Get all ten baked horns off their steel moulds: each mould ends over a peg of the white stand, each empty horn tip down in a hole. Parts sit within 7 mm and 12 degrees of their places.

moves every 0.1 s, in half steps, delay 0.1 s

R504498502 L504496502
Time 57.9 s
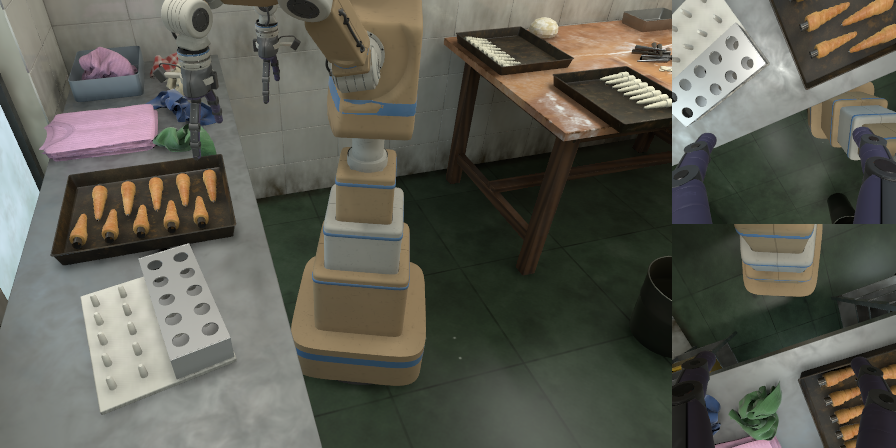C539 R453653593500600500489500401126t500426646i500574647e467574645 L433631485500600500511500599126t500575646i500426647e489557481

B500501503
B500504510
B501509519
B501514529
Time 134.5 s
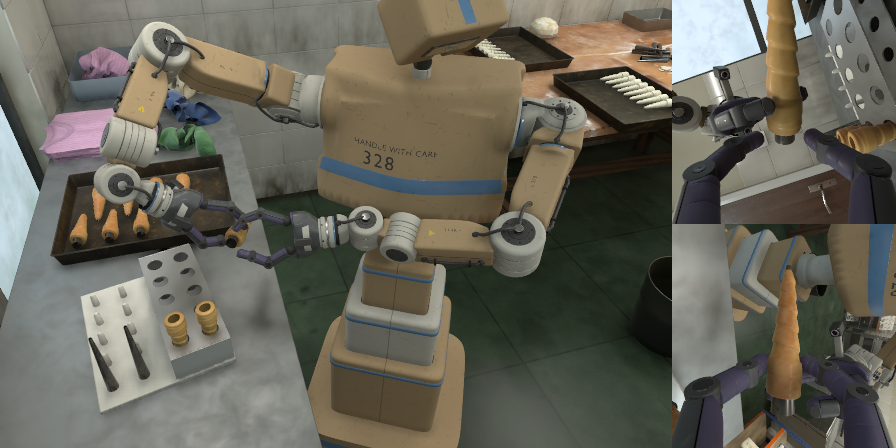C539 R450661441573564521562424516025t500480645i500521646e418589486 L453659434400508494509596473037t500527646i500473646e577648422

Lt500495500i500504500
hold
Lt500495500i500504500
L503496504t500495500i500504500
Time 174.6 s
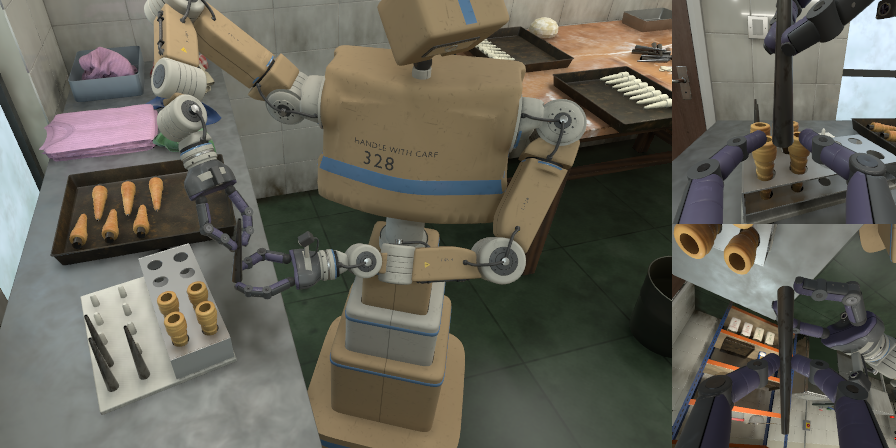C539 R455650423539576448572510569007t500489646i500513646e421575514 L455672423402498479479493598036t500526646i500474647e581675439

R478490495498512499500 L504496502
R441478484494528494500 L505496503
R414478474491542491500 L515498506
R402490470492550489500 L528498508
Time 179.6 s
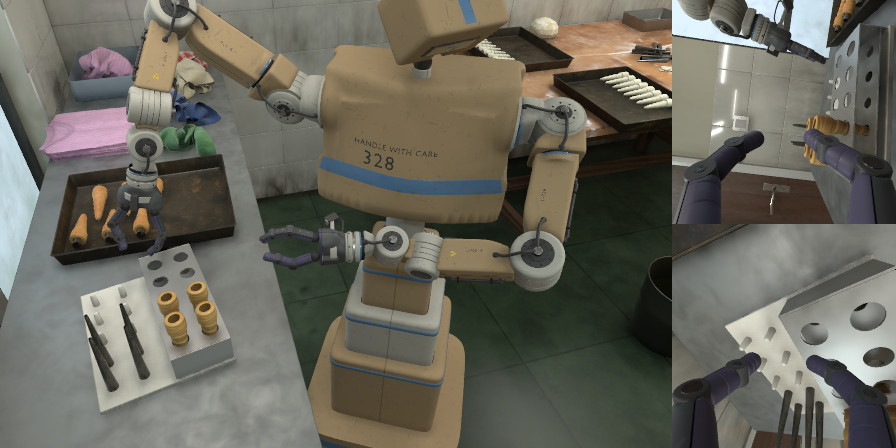C539 R390685462480596479598521499047t500468646i500531647e418578515 L467665436400499498499599510038t500527646i500473647e590658420

R471512593539478503500e496504495 L496490512460504499500
R469512597540478501500 L491490513457506500500
R470514595541482499500 L486490513462506500500e476470494
R467516596542486498500 L492490507478504499500
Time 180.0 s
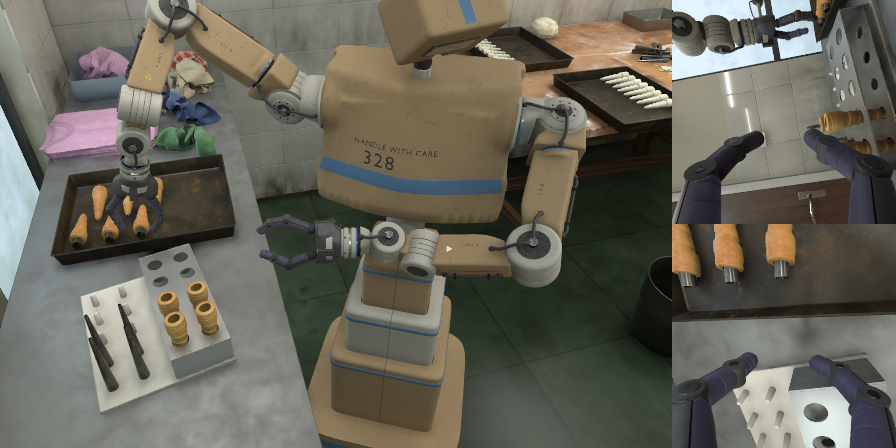C539 R383688483480598505596518521049t500467646i500532647e418578513 L464663439400500502499598480038t500527646i500473647e587652419

R464520592541488495500 L499496502
R468528585534496496500
R476532571522502498500
R487520541510504498500
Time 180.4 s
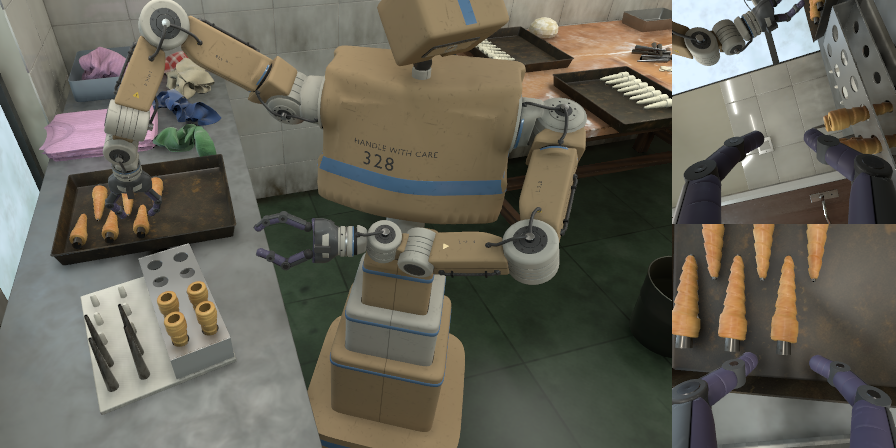C539 R376695502483595527596509528049t500467646i500532647e414584507 L464663439400500502500597477038t500527646i500473647e586651418

R499506515504502500500
hold
hold
hold
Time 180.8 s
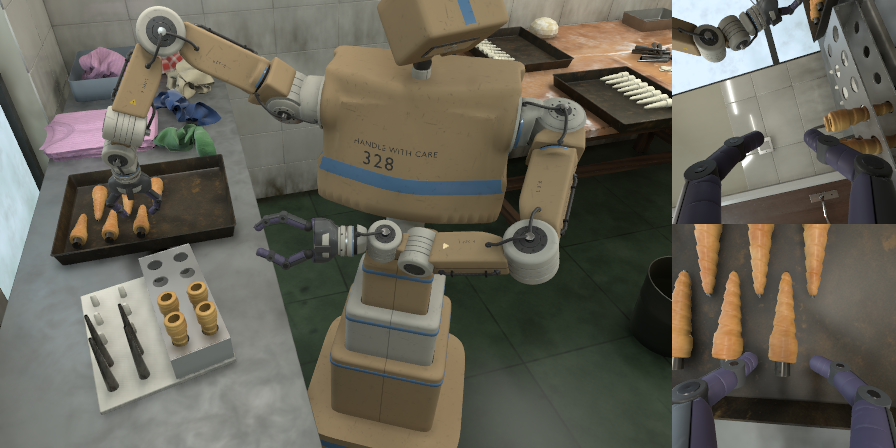C539 R375696503484594529596508528049t500467646i500532647e414585506 L464663439400500502500597477038t500527646i500473647e586651418

hold
hold
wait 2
R497514510
R491532516
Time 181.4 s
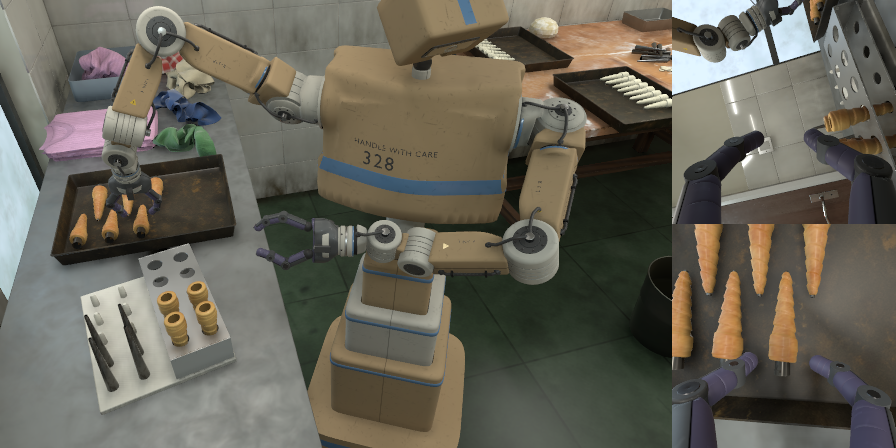C539 R375697504484594529596508528049t500467646i500532647e413586506 L464663439400500502500597477038t500527646i500473647e586651418

R491544518 L503498504
R493546517 L503496504
R494538515
R498526512
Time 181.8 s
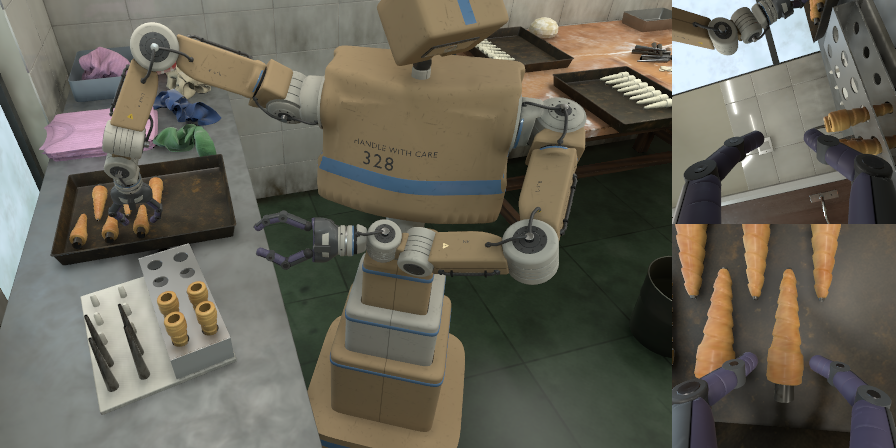C539 R372707507484594530596508527049t500467646i500532647e409594506 L464663439400500502500597477038t500527646i500473647e586651418

R501514507
Rt500505500i500495500
hold
Rt500505500i500495500
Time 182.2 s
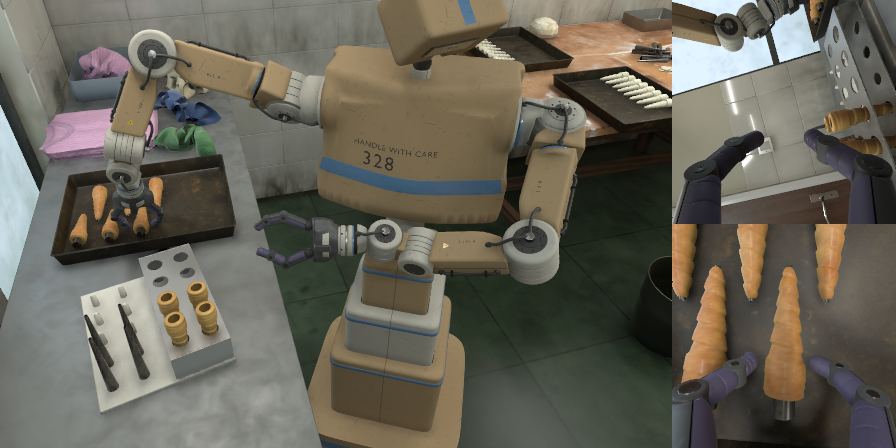C539 R372710508484594529596508527043t500470646i500529647e408596507 L464663439400500502500597477038t500527646i500473647e586651418

Rt500505500i500495500
Rt500505500i500495500
Rt500505500i500495500
Rt500505500i500495500
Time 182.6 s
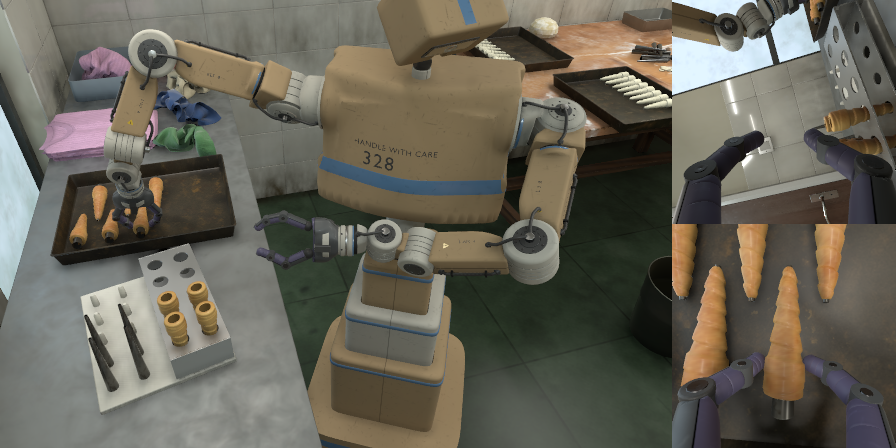C539 R372710508484594529596508528032t500476646i500525647e408596507 L464663439400500502500597477038t500527646i500473647e586651418

Rt500501500i500498500
Rt500504499i500493498
Rt500505498i500490497
R504490500498500499500
R516466486496502498500t500507498i500491497
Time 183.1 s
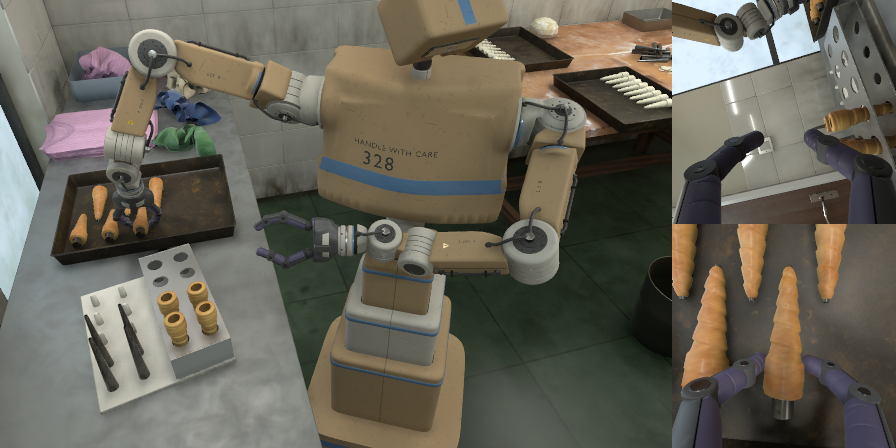C539 R372709508484594529596508527029t500477646i500523646e408595507 L464663439400500502500597477038t500527646i500473647e586651418

R531438471494508494500e522452496
R550424454488520489500i500492498
R565424442483530484500
R574434438485534478500
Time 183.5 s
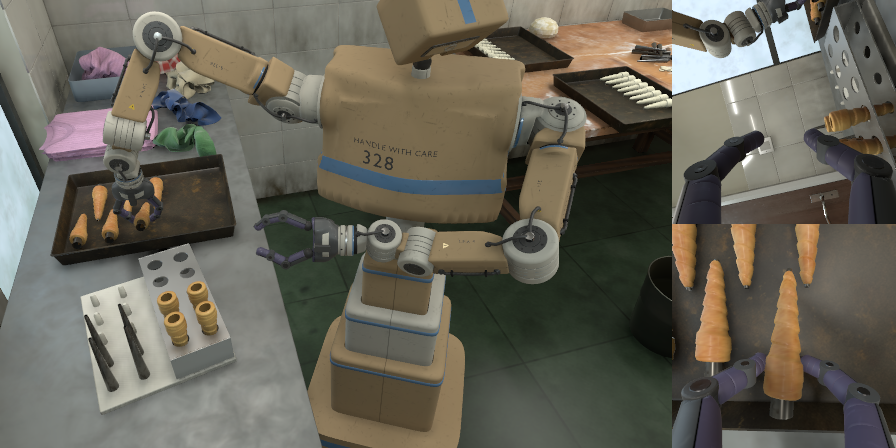C539 R380697500492597523598504517027t500478646i500522646e414584509 L464663439400500502500597477038t500527646i500473647e586651419

R581442434486534475500
R584448432488530471500
R588450429487528468500
R590454430491522466500
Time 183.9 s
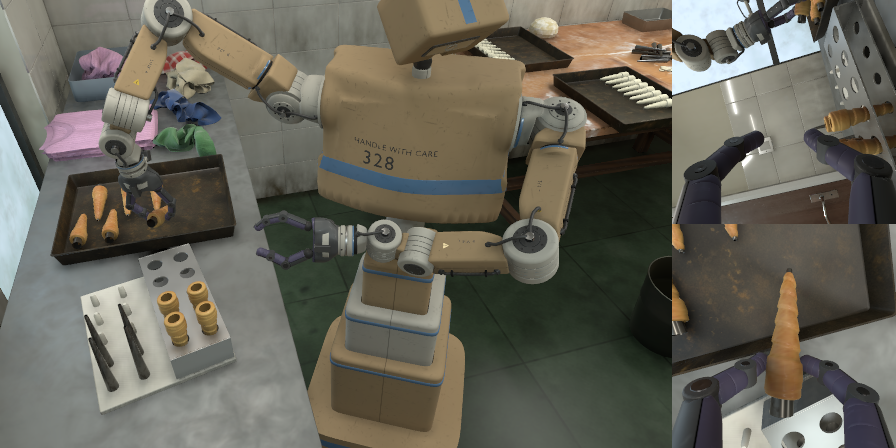C539 R398685485514598513599487494026t500478646i500521646e416580513 L464663439400500502500597477038t500527646i500473647e586651419

R593456427495516463500
R592458429496508461500
R592460429497500460500
R591460431498490458500
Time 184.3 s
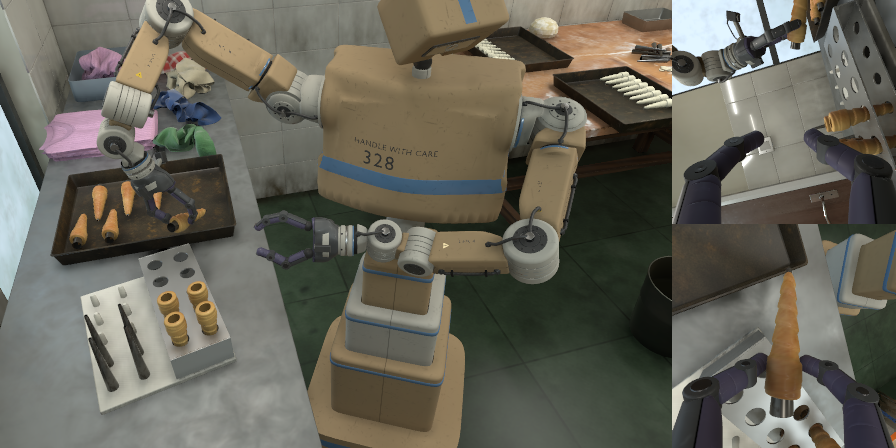C539 R418676469540591507591461486026t500478646i500521646e415582509 L464663439400500502500597477038t500527646i500473647e586651419

R592462434496482457500
R592464438495476459500
R593464441493470462500
R589468448492468468500
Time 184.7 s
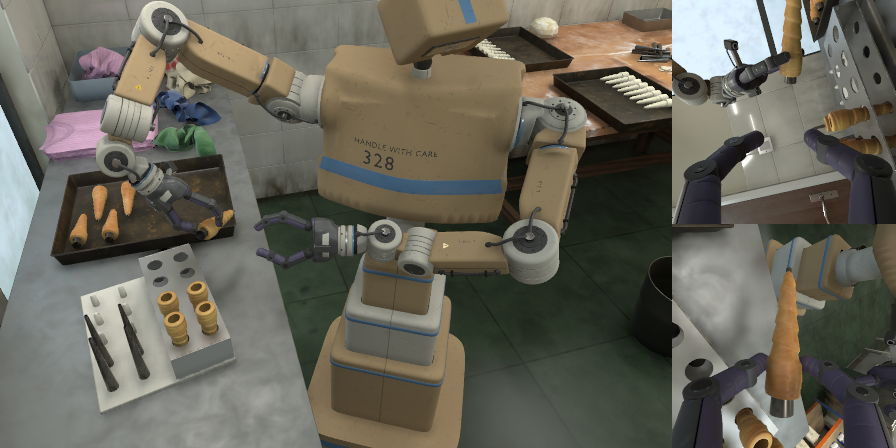C539 R438669455563576514577436500026t500478646i500521646e415586497 L464663439400500502500597477038t500527646i500473647e586651419

R577474462493470478500
R549482481495480488500
R519492494
hold
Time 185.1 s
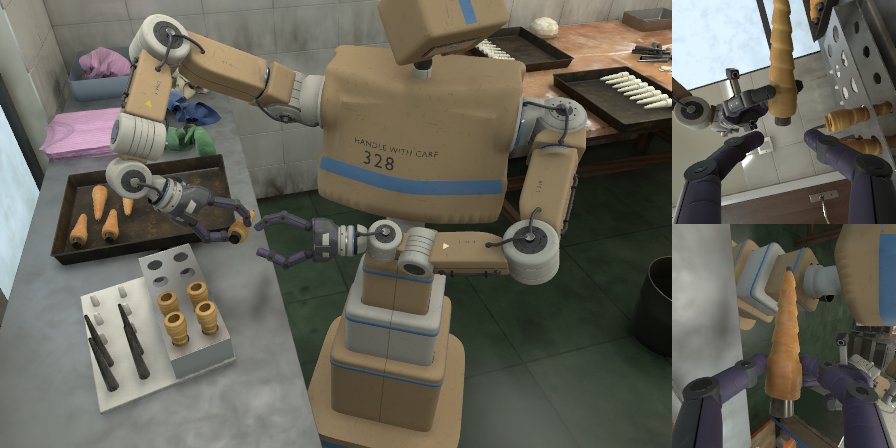C539 R451664448569568524567427516026t500478646i500521646e418587489 L464663439400500502500597477038t500527646i500473647e586651419

hold
hold
hold
hold
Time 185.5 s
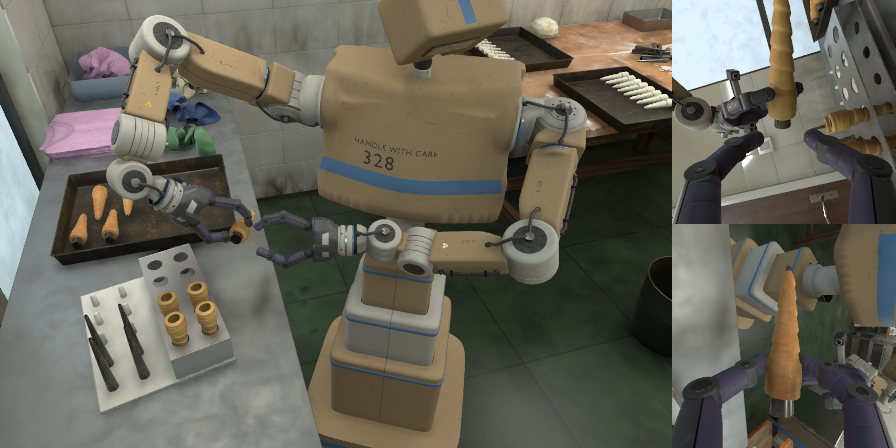C539 R451664448570568523566427516026t500478646i500521646e417587489 L464663439400500502500597477038t500527646i500473647e586651419

hold
R502496501
hold
hold
R504498502
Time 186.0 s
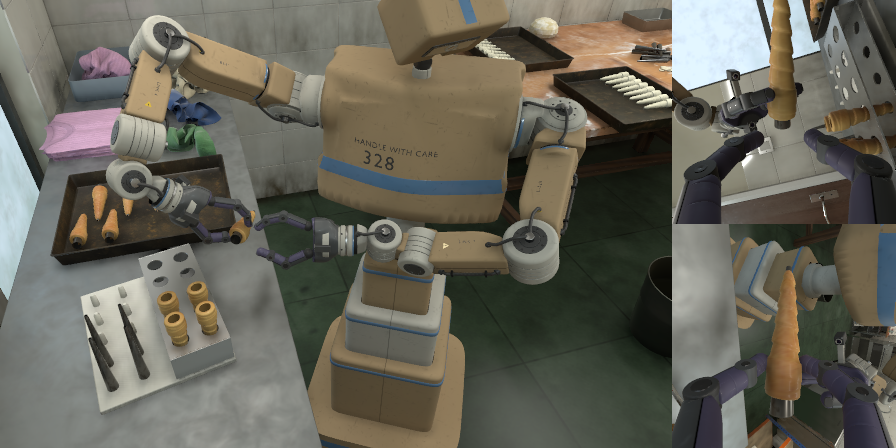C539 R451664448570568523566427516026t500478646i500521646e417587489 L464663439400500502500597477038t500527646i500473647e586651419

L495496502497502501500
L478494502493508501500
L467492503493508501500
L469494504497504501500
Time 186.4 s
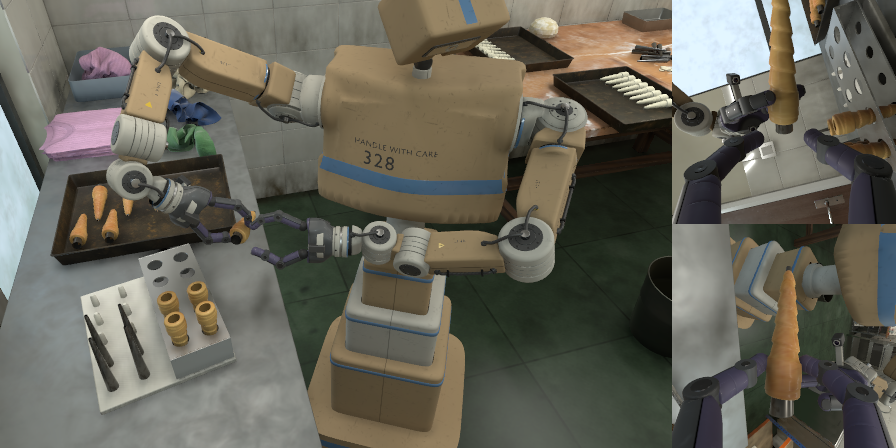C539 R451664448570568523566427516026t500478646i500521646e417587489 L459662439400500506498596473038t500527646i500473647e582649420

R504496502 L473496504
L472498505
L478498504
hold
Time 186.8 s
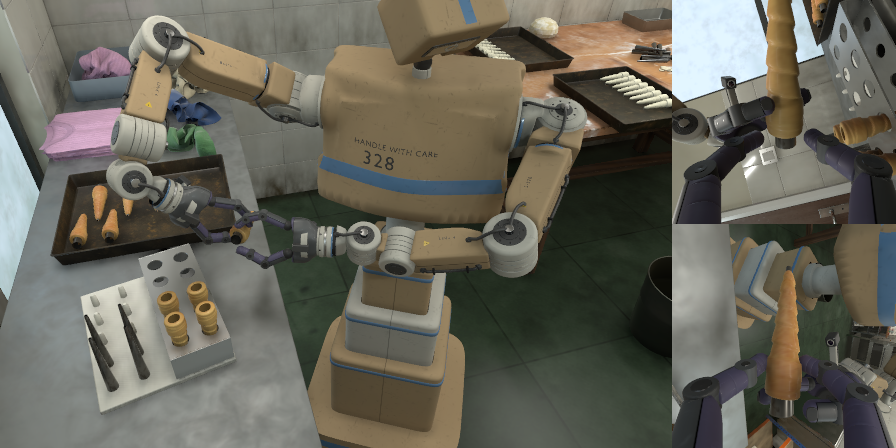C539 R451664448570568523566427516026t500478646i500521646e417587489 L453662440400500507498596473038t500527646i500473647e577650423

Lt500496501i500506500
hold
Lt500495500i500506500
Lt500494500i500506500
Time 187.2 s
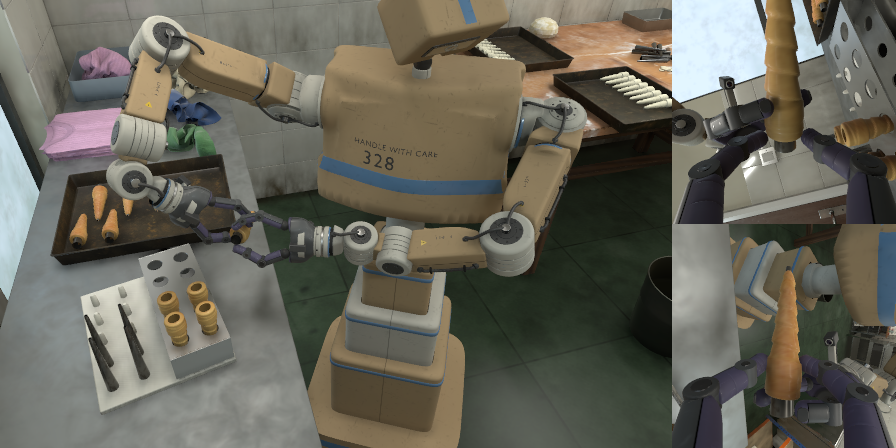C539 R451664448570568523566427516026t500478646i500521646e417587489 L453662440400500507498596473029t500524647i500478647e577650423

L501496503t500494500i500506500
Lt500499500i500506500
Lt500498499i500502499
Lt500492497i500509496
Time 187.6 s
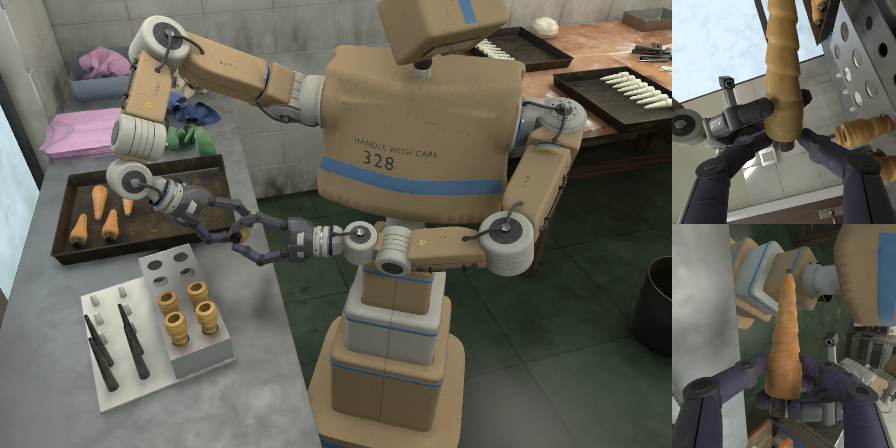C539 R451664448570568523566427516025t500479646i500521646e417587489 L452662440400500507498596473022t500521647i500483647e576650423

Lt500487495i500515493
Lt500492498i500509497
R503498506 L503496495t500494498
R504500514 L502492483
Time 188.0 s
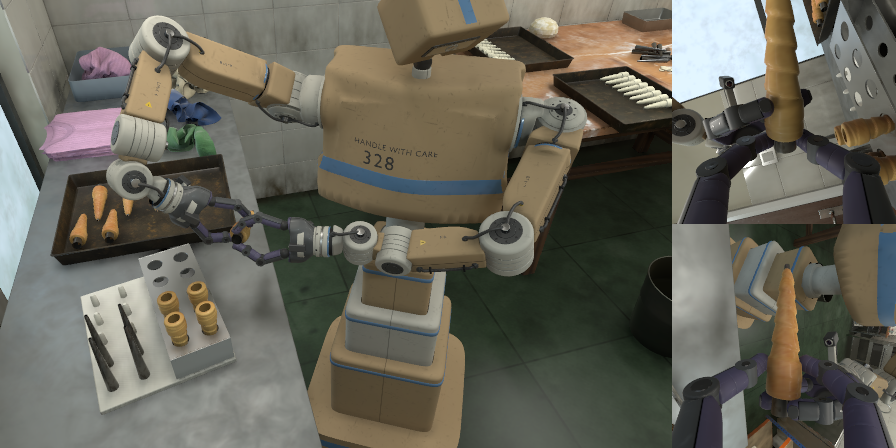C539 R451664448570568523566427516025t500479646i500521646e417587490 L452662439400500507498596473016t500517646i500485646e576650423

R505504528 L500486462i500509497
R506508540 L499480443
R507510547 L497476430e498474492
R508510552 L495474425e491472495
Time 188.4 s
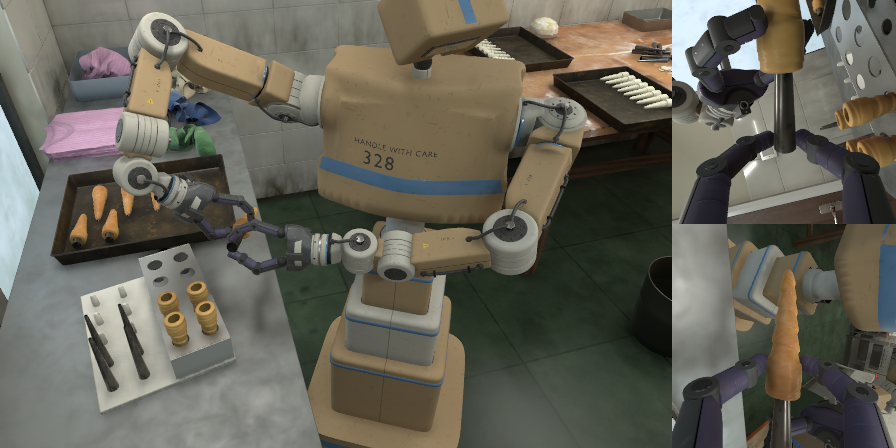C539 R452667456570568523566427516025t500479646i500521646e415587496 L451659428400500507498596473016t500517646i500485646e577646421

R486508547496508500500 L496478439
R450506530486520501500 L502488471
R430504512476524503500
R431502502469522506500 L504496502
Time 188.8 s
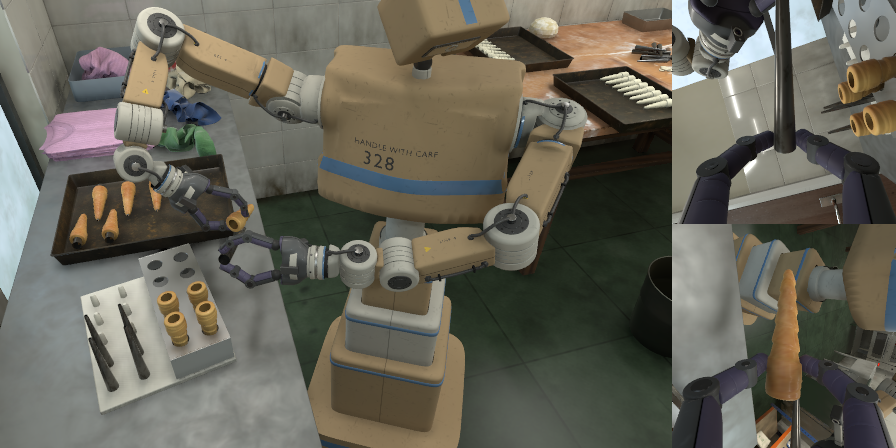C539 R443669462571570507568429515025t500479646i500521646e410590511 L451656419400500507498596473016t500517646i500485646e576644421

R438498494467518512500e493512560
R444496486465514515500e498510554
R450496482464512517500
R459494480465510518500
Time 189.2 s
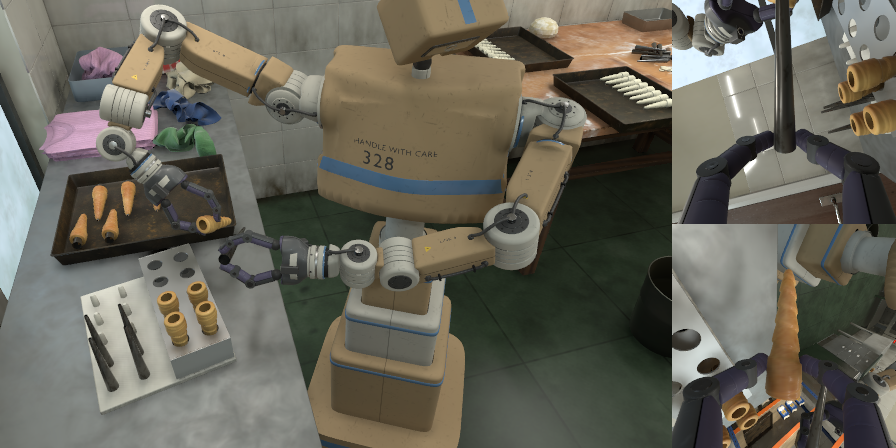C539 R429669458564574480577440524025t500479646i500521646e409593525 L451656419400500507498596473016t500517646i500485646e576644421

R464492478467510519500
R468492476467510519500
R471492473466510521500t500506498
R473492470463510523500
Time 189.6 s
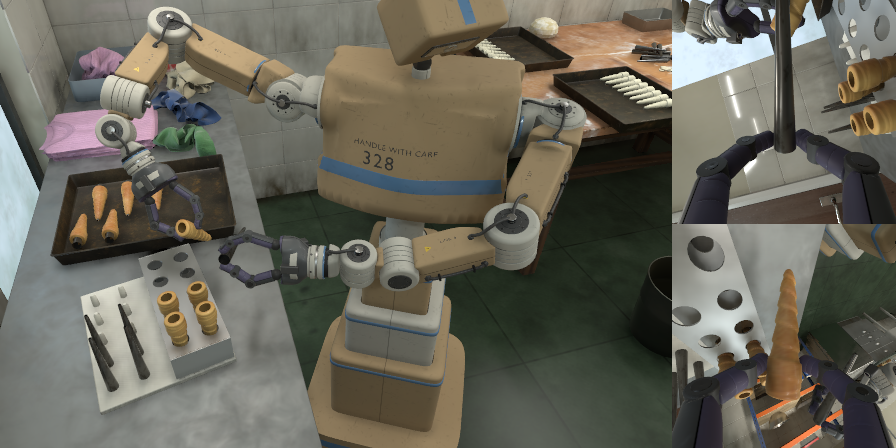C539 R421668452551574457586459531025t500479646i500521646e410597535 L451656419400500507498596473016t500517646i500485646e576644421

R474492463460510524500
R476490460458512523500
R481492458457514520500
R486492458458514519500
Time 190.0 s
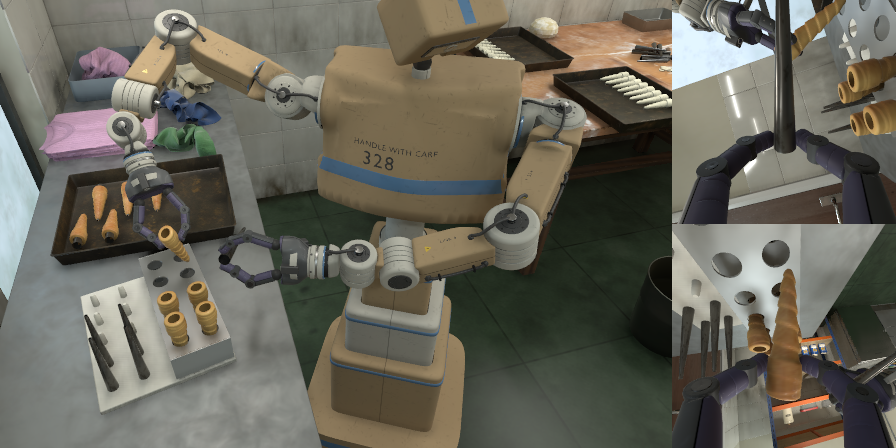C539 R415667442535564431593484532025t500479645i500521646e410601542 L451656419400500507498596473016t500517646i500485646e576644421

R489498458462512516500
R487510457466510513500
R488512467475508509500
R496504486
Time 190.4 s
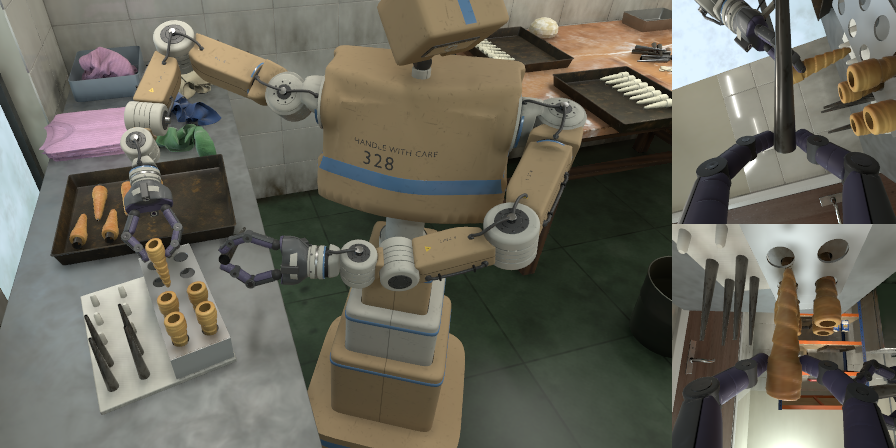C539 R411668432524548415596500527025t500479645i500521646e408608542 L451656419400500507498596473016t500517646i500485646e576644421

R503498499497502501500
hold
hold
hold
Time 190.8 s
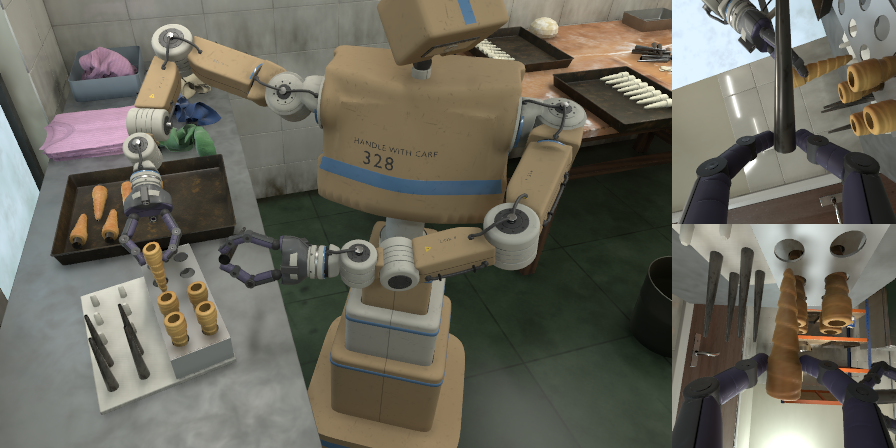C539 R411668432523547415596501526025t500479645i500521646e408608541 L451656419400500507498596473016t500517646i500485646e576644421

hold
R501498503
hold
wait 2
R504510502496500498500 L504500502519500499500
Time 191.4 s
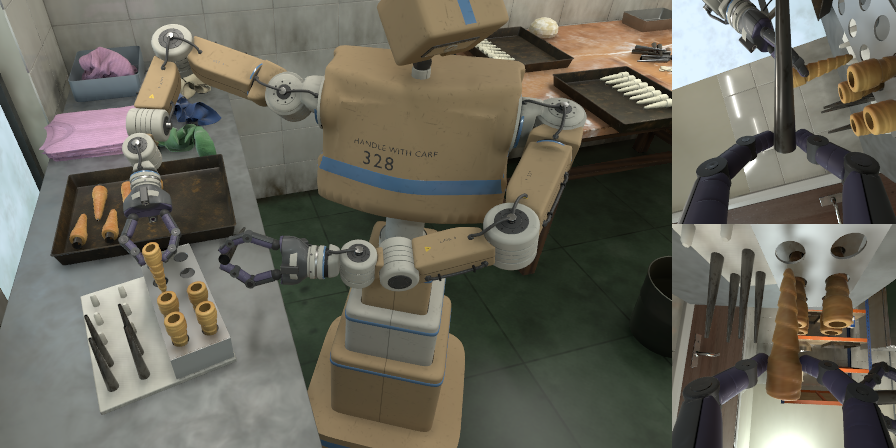C539 R411668432523547415596501526025t500479645i500521646e408608541 L451656419400500507498596473016t500517646i500485646e576644421

R504526502 L506504501540498497500
R504538502496500500500 L509508500549498497500
R504546502 L511510501549498497500
R504554502 L510510503549498497500e503518506
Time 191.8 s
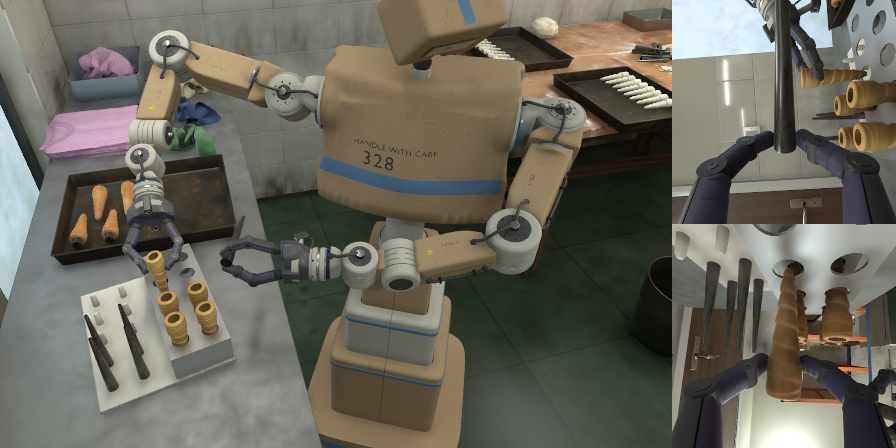C539 R411677432523544413596501527025t500479645i500521646e406612539 L452659419400500506501600507016t500517646i500485646e578649421

R504554502 L509510500549498497500
R502544501 L509510500549498497500
R504532502t500504499i500495499 L511510501549498497500
R504514502t500501500i500498500 L511510501548498496500
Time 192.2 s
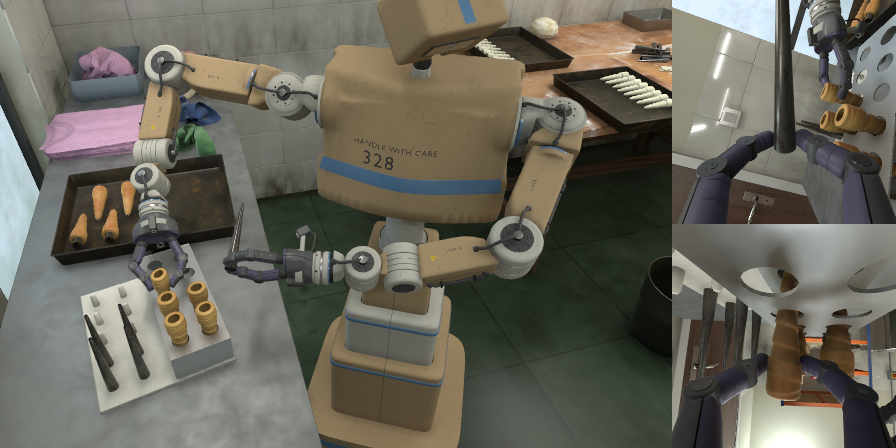C539 R411687432524544413596501527025t500479645i500521646e404618535 L453661419400501504503590543016t500517646i500485646e580653423

Rt500499500i500501500 L511512501548498496500
Rt500497500i500503500 L511512501547498498500
Rt500495500i500505500 L511512501548496499500
Rt500490500i500509500 L509510500548496499500e502518510
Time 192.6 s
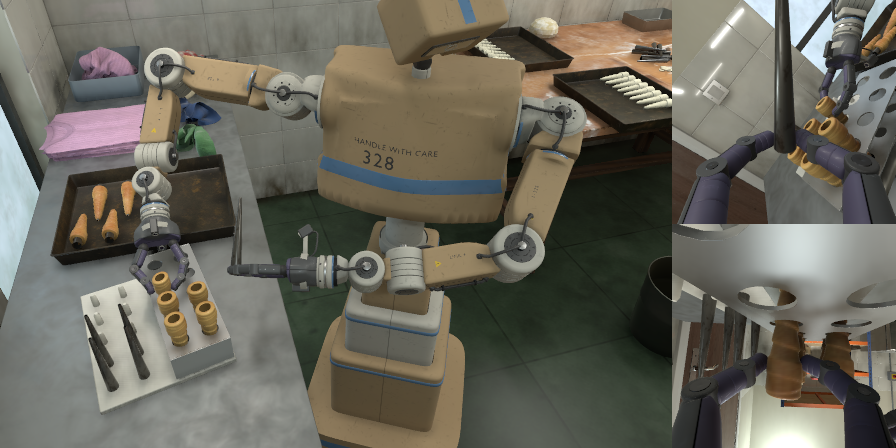C539 R411688432523544413596501526032t500476646i500524646e404619535 L455665419400502502503568573016t500517646i500485646e581659425

R503492504t500492500 L509512500548498499500
R501466512 L511512501548498499500
R502434522496500500500 L511512501548496499500
R510404524491496500500 L511510501548496499500
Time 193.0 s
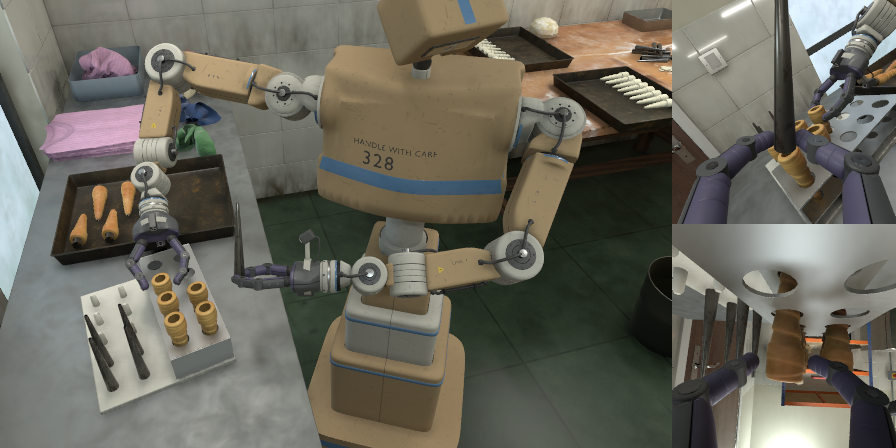C539 R411681434523543413596501526047t500468646i500531647e406613538 L456668418400502501502537593016t500517646i500485646e583664428

R518388517489490499500t500504500i500495500 L511512501548496499500
R533388506488482498500i500495500 L511512501548496499500
R548394499488478498500t500509500i500495500 L509510500544498499500e501512512
R569408494488476498500t500504500i500495500 L507506499527498501500e498504504
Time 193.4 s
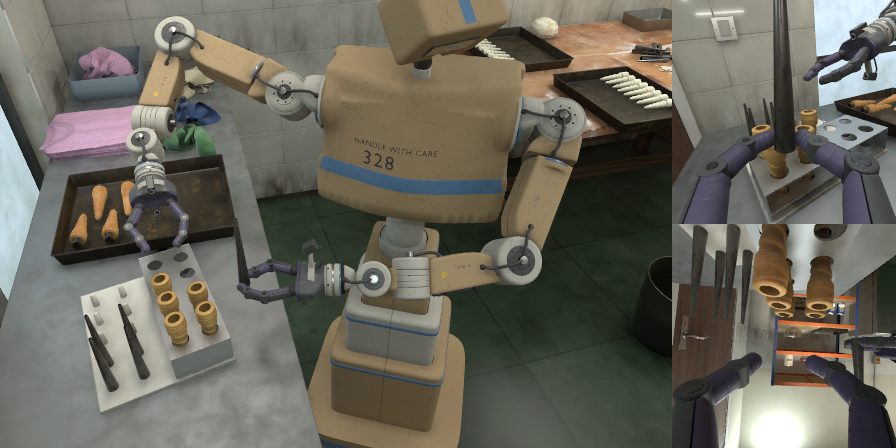C539 R418658436533536413593503537038t500473646i500527646e411603545 L458671418400503500500502600016t500517646i500485646e584669431

R589428486488476496500t500504500i500495500 L504500500
R606454480492474494500t500500501i500499500
R608478476497474494500t500504499i500495498
R596492470498476495500t500502500i500498500 L502498501500500500500
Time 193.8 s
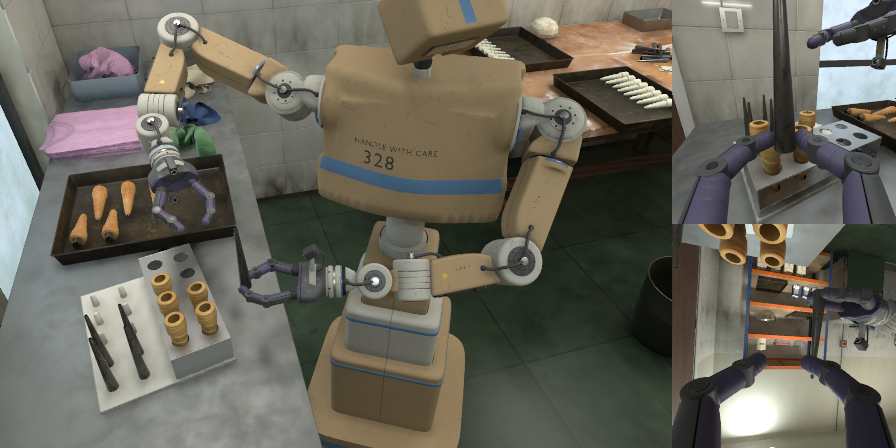C539 R440647432550530419585502553030t500476646i500523646e410605543 L458672418400503499499498600016t500517646i500485646e584669431

R576498468500480496500t500503499i500495499
R544500481t500505499i500492499
R518498496500496500500t500501500i500499500
Rt500499501i500503501
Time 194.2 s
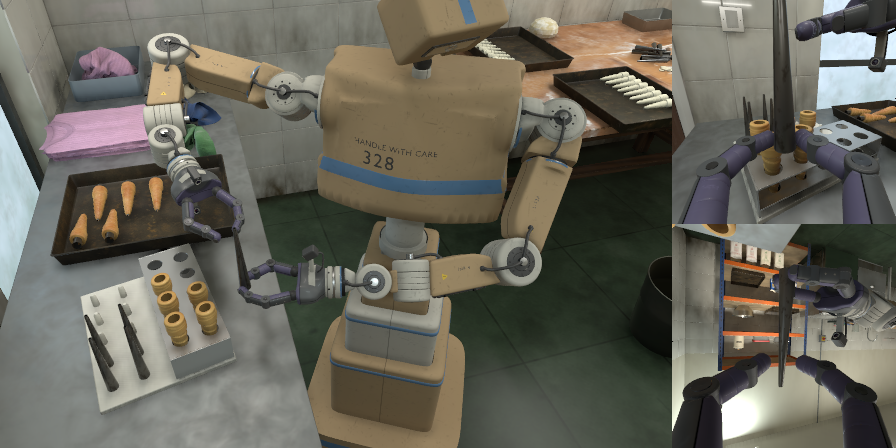C539 R450648427558529424579500561019t500481645i500517645e406611537 L458672418400503499499498600016t500517646i500485646e584669431

Rt500497501
R504498497i500503501
R510504485501500498500
R518508475502500496500
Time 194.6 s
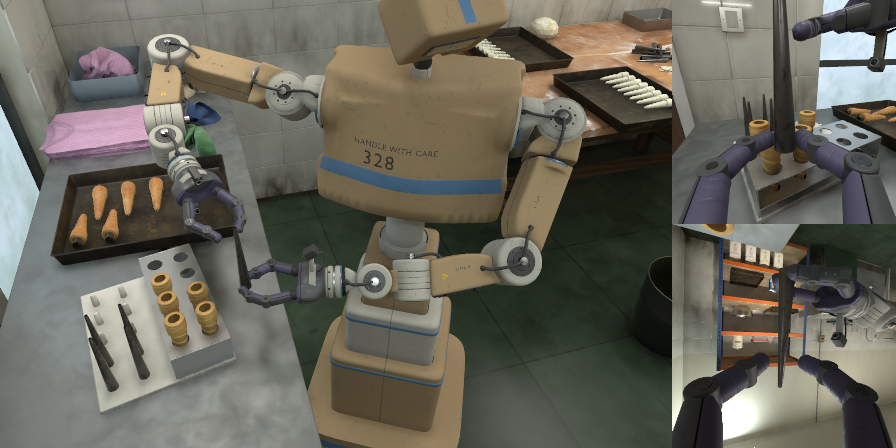C539 R451648426558528424579500561027t500478646i500521646e405613535 L458672418400503499499498600016t500517646i500485646e584669431

R521508473
R521506477
R522506480
R520504479
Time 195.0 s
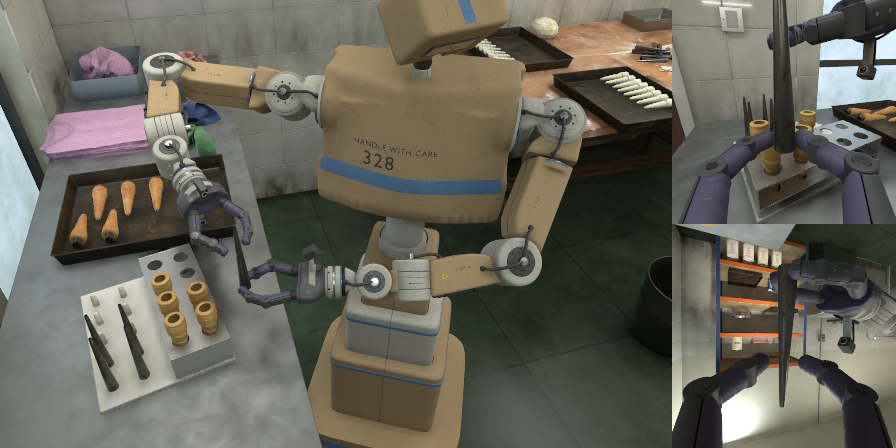C539 R455650420559528424579498561027t500478646i500521647e403621529 L458672418400503499499498600016t500517646i500485646e584669431

R514502487
hold
L503496504
Rt500505500i500495500
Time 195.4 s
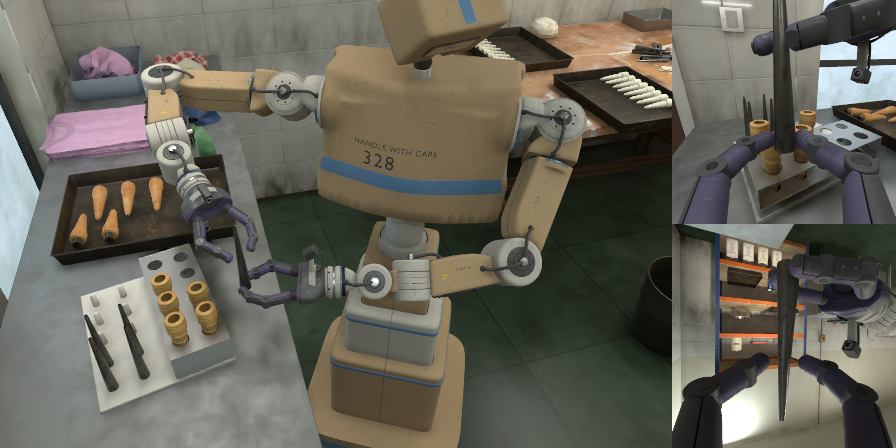C539 R456651418559528424579498561027t500478646i500521647e402624527 L458672418400503499499498600016t500517646i500485646e584669431

hold
Rt500505500i500495500
Rt500505500i500495500
Rt500505500i500495500
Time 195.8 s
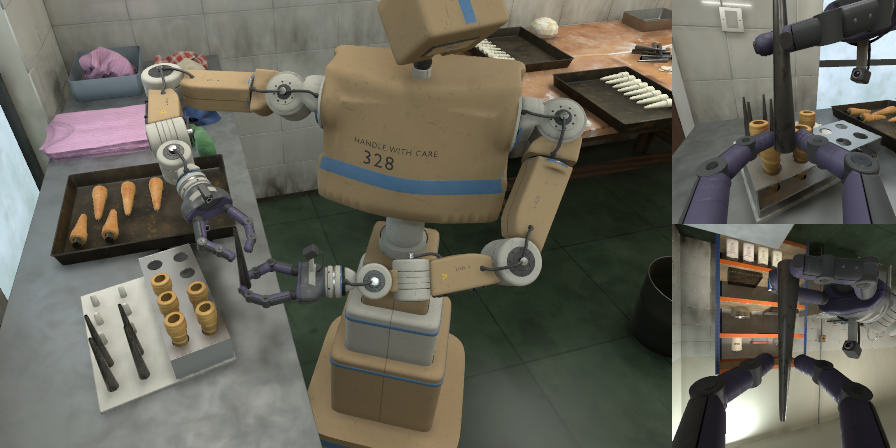C539 R456651418559528424579498561015t500484646i500516647e402624527 L458672418400503499499498600016t500517646i500485646e584669431

Rt500505500i500495500
Rt500505500i500495500
Rt500501500i500499500
Rt500503498i500494497
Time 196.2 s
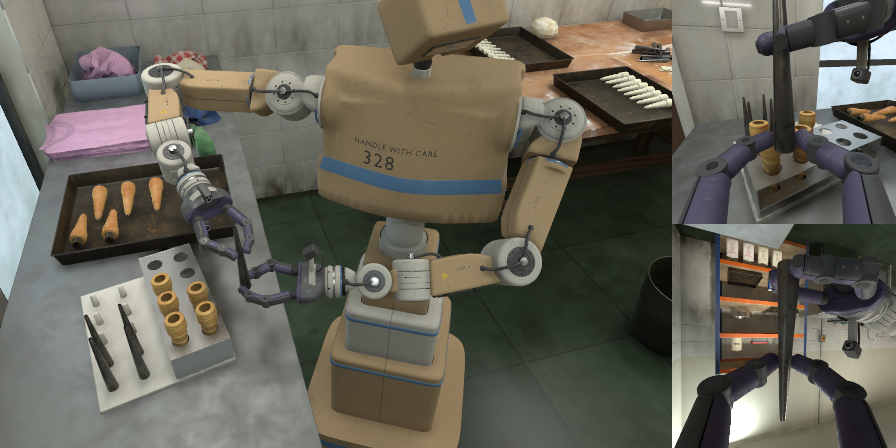C539 R456651418559528424579498561009t500488647i500513647e402624527 L458672418400503499499498600016t500517646i500485646e584669431

Rt500505497i500490495
Ri500491496
Rt500506498
Ri500492497
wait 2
Lt500497499i500504499
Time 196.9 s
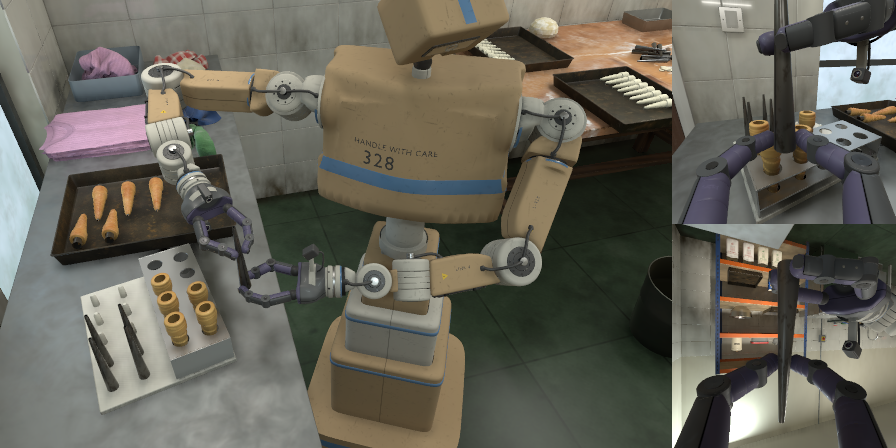C539 R456651418559528424579498561006t500488646i500512646e402624527 L458672418400503499499498600016t500518646i500485646e584669431

Lt500501500i500501500
Lt500502500i500498500
Lt500504500i500496500
Lt500508500i500490500
hold
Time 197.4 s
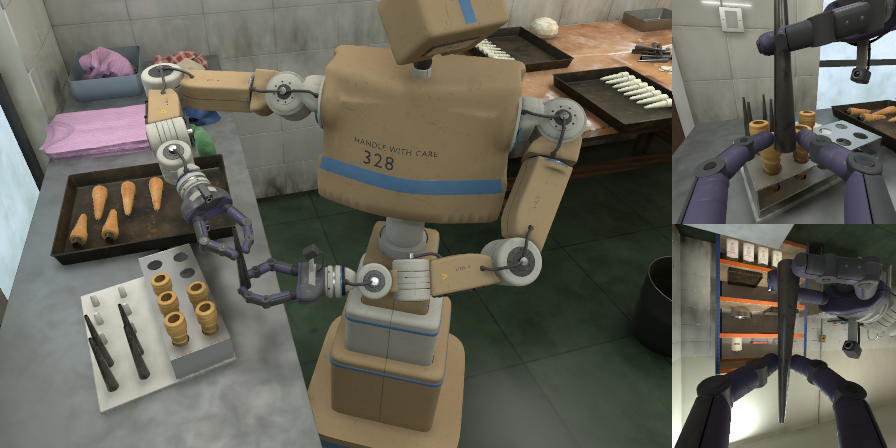C539 R456651418559528424579498561006t500488646i500512646e402624527 L458672418400503499499498600025t500522646i500481646e584669431

hold
hold
R482490504499506502500 L515496501
R442474510498516504500 L536496501
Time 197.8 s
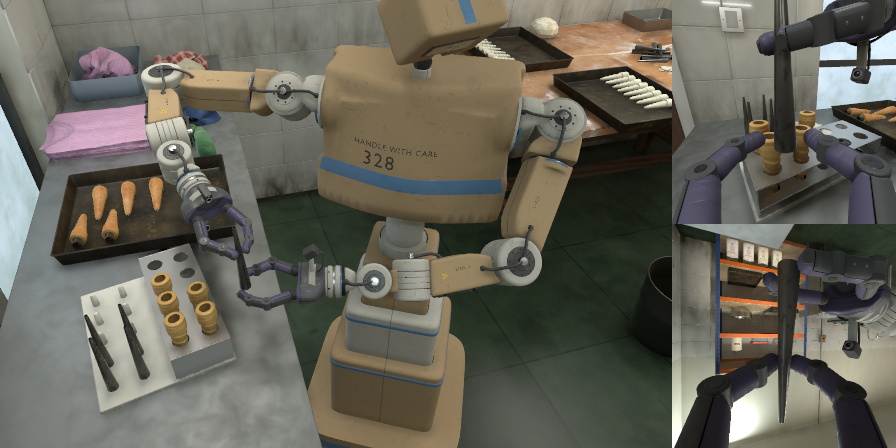C539 R454650418557528423580499560006t500488646i500512646e403623528 L459672418400503499499498600036t500527646i500474646e585669431

R410470515498522504500 L551494502
R393476518500526504500 L554494504
R385488516499530506500 L541496504
R382498512497532505500
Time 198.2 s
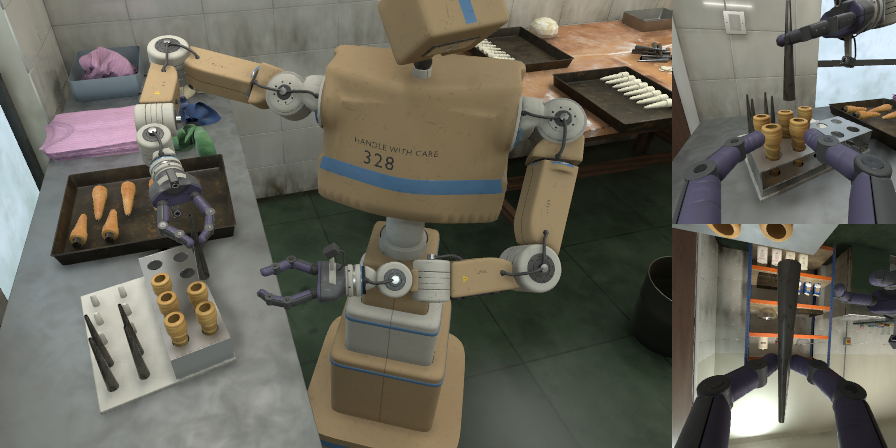C539 R431646421540530413590502543006t500488646i500512646e406610538 L469671418400503499499498600037t500527646i500474646e595672430

R382512509498534504500 L504498500
R382526505499536502500
R390542498500538500500
R398556491498540499500
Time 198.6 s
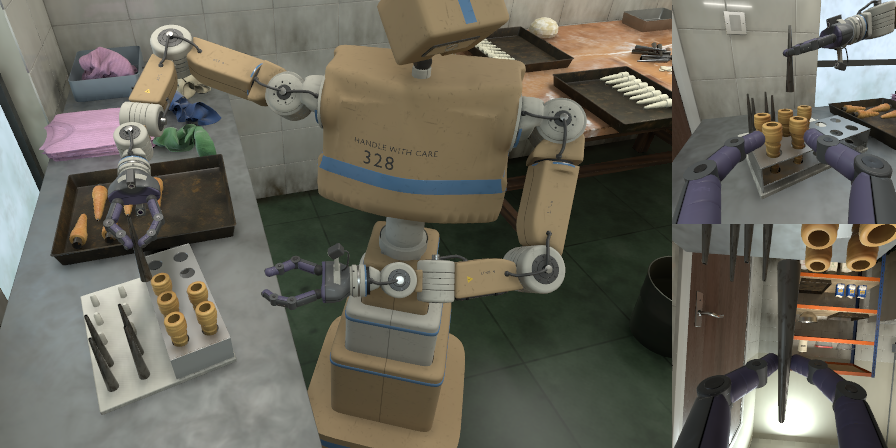C539 R404652421516529406598504518006t500488646i500512646e407609539 L469671418400503499499498600037t500527646i500474646e595672429

R409572488499538497500
R423586483497534496500
R438592485497530496500
R453590486497524496500
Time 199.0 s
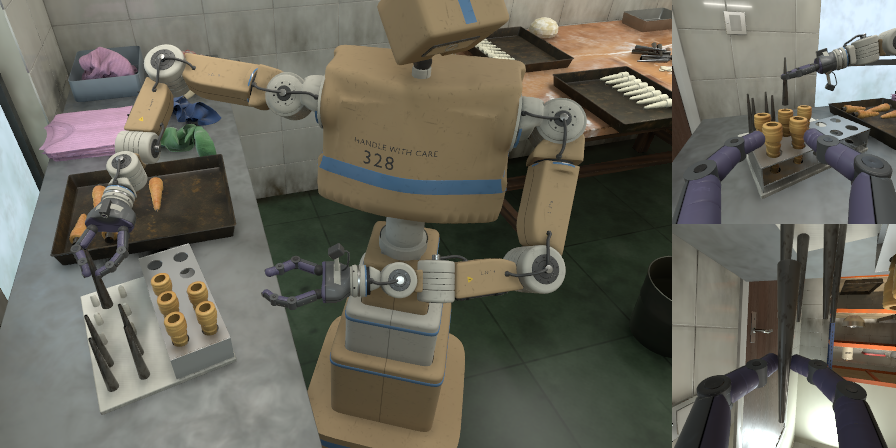C539 R385670418493528404600501493006t500488646i500512646e404621532 L469671418400503499499498600037t500527646i500474646e595672429

R472564492499514497500
R492528498500506500500
hold
hold
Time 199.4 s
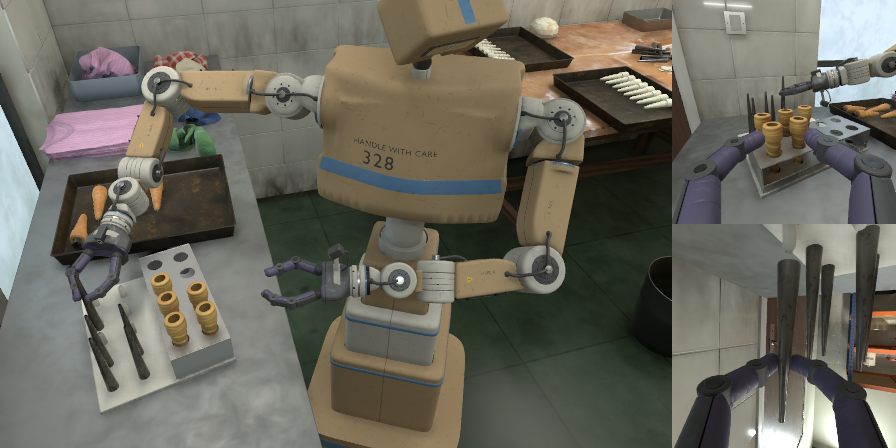C539 R381679417487527405599500487006t500488646i500512646e403627529 L469671418400503499499498600037t500527646i500474646e595672429

hold
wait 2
R504494500
hold
hold
